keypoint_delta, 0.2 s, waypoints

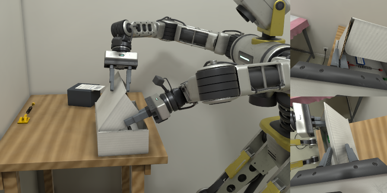R -81 307 1108, -1 86 -50, -99 -8 -12, 42. L -47 376 978, -90 42 -14, -16 -1 99, 2. Base. Camera 485, 0 29 96, 100 -1 0

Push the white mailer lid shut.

R508501500493500499502500501 L501500499498499508499500499 B500500500
